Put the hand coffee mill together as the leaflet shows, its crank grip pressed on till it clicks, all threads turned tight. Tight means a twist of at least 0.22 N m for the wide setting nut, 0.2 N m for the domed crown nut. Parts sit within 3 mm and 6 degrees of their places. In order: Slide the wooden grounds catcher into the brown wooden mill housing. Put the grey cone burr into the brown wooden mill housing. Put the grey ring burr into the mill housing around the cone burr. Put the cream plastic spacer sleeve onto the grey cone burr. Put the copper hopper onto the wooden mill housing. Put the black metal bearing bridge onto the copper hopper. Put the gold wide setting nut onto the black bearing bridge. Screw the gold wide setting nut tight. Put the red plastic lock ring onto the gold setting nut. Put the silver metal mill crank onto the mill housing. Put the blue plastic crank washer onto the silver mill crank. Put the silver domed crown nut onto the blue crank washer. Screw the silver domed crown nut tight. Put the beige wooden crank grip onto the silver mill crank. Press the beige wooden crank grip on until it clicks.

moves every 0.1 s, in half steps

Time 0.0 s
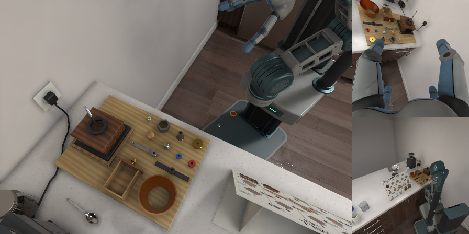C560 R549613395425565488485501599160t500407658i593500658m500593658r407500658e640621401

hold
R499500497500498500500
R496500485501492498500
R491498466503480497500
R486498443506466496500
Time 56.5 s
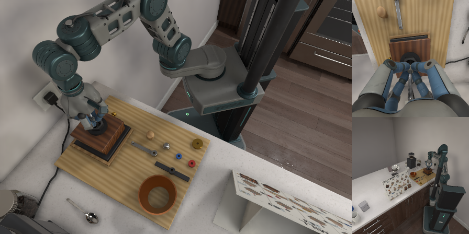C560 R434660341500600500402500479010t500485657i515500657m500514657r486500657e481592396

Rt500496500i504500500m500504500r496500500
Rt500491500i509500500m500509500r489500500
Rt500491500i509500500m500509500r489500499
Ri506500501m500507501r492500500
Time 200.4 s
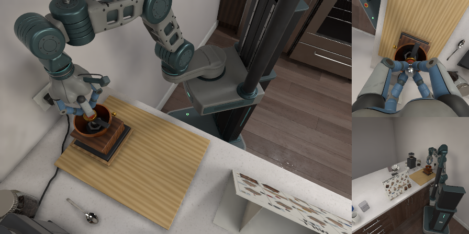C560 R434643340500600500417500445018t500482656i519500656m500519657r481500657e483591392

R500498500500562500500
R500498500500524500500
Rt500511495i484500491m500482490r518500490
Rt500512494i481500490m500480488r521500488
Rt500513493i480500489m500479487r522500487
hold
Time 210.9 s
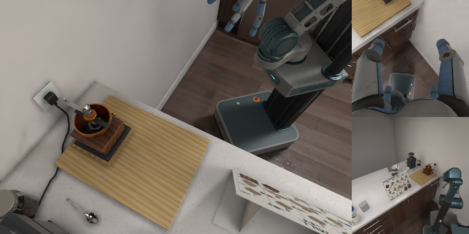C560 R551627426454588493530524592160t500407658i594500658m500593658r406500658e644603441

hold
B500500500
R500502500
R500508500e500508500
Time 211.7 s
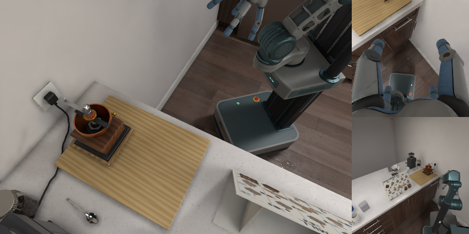C560 R552633426454588493530524592160t500407658i594500658m500593658r406500658e644607442

R499540502e500540500
R500546500e501544503
R500550500e502546505
R500552500e501546507
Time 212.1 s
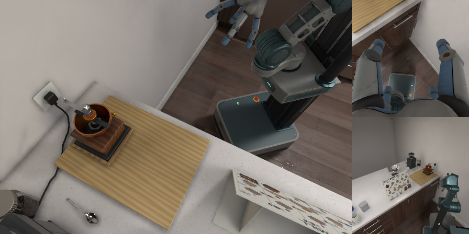C560 R552643427454588493530524592160t500407658i594500658m500593658r406500658e644616442

R500544500e499544502
R500542500e500544500
R500542500e501542498
R500542500e500542500
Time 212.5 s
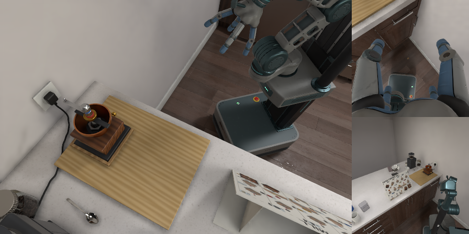C560 R552652427454588493531524592160t500407658i594500658m500593658r406500658e644625442

R500542500e500542500
R500540500e498542499
R499546502e500544500
R500544500e500544500
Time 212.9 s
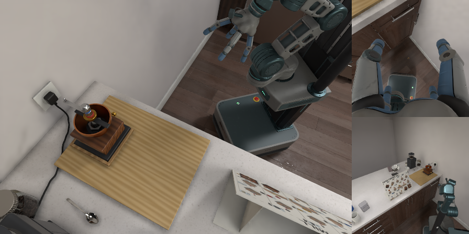C560 R552662427454588493530524592160t500407658i594500658m500593658r406500658e644635443

R500544500e500544500
R500542500e500544500
R500540500e501542498
R500540500e501540498
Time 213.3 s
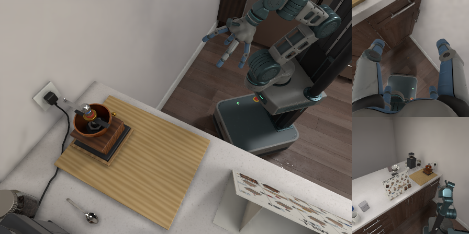C560 R552670427454588493531524592160t500407658i594500658m500593658r406500658e644644442

R500540500e500540500
R500540500e499540502
R500540500e499540502
R500540500e500540500
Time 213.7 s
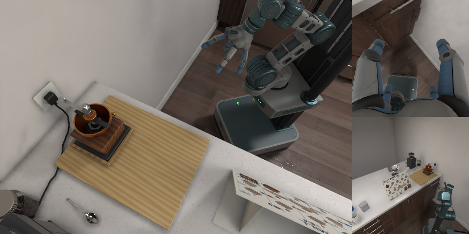C560 R552679427454588493530524592160t500407658i594500658m500593658r406500658e644652443

R500540500e501540498
R500540500e500540500
R500540500e500540500
R500540500e500540500
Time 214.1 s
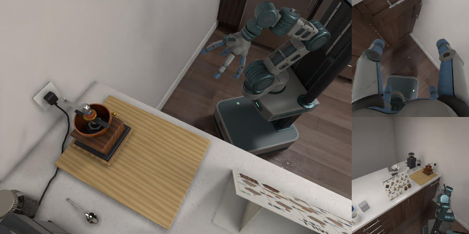C560 R552688427454588493530524592160t500407658i594500658m500593658r406500658e644661442

R500540500e500540500
R500540500e500540500
R500538500e498540499
R500540500e498542499
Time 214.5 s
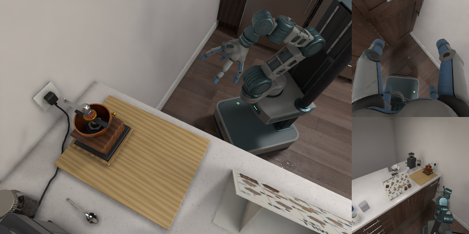C560 R552696427454588493531524592160t500407658i594500658m500593658r406500658e644669442

R500546500e500544500
R500546500e502544501
R500540500e501542498
R500540500e500542500
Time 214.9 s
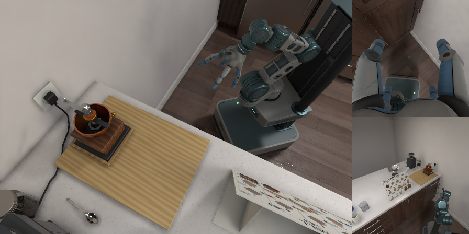C560 R552705426454588493530524592160t500407658i594500658m500593658r406500658e644678442

R500542500e500542500
R499542502e500542500
R500540500e500542500
R500540500e500542500
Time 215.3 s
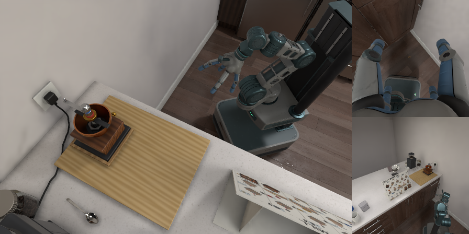C560 R552714427454588493531524592160t500407658i594500658m500593658r406500658e644687442

R500540500e500540500
R500540500e500540500
R500540500e500540500
R500536500e499540497
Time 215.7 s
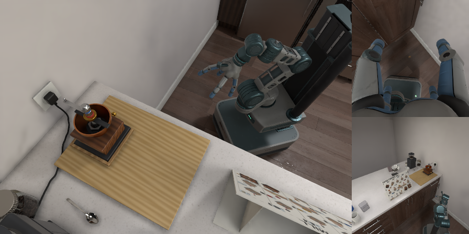C560 R552723426454588493530524592160t500407658i594500658m500593658r406500658e644696442

R500530500e497536492
R500524500e496530494
R500516500e499520497
R499510502e500510500
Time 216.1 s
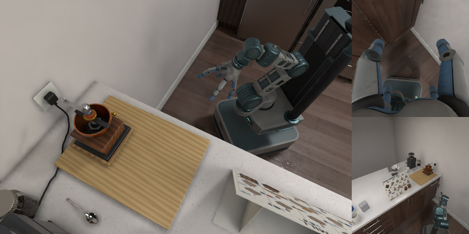C560 R552727427454588493530524592160t500407658i594500658m500593658r406500658e644702441

hold
hold
hold
R500502500
R500510500e500510500
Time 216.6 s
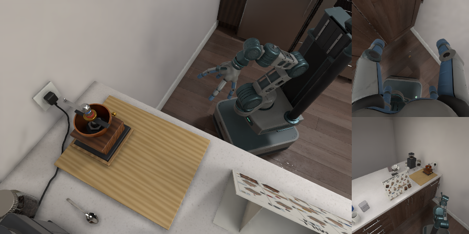C560 R551727427454588493530524592160t500407658i594500658m500593658r406500658e644703441

R500522500e500522500
R500536500e501536498
R500546500e502544501
R500554500e501548507
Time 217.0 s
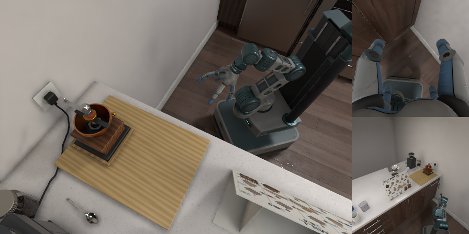C560 R551736427454588493531524592160t500407658i594500658m500593658r406500658e644709441

R500552500e501546507
R500546500e501544503
R500542500e500542500
R500544500e500542500
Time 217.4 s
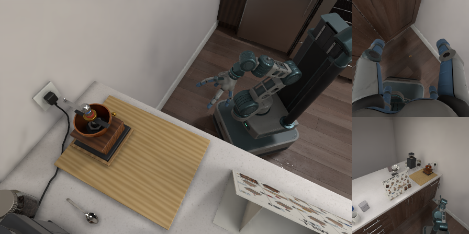C560 R551746427454588493531524592160t500407658i594500658m500593658r406500658e644719442

R500544500e500542500
R500542500e500542500
R500542500e500542500
R500540500e501542498
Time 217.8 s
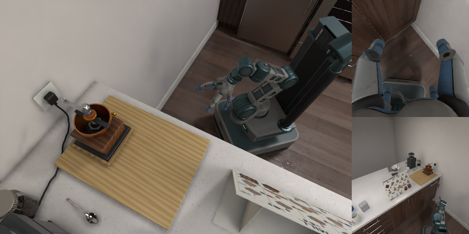C560 R551755427454588493530524592160t500407658i594500658m500593658r406500658e644728443

R500538500e499540497
R500540500e500542500
R500542500e500542500
R500540500e499542497
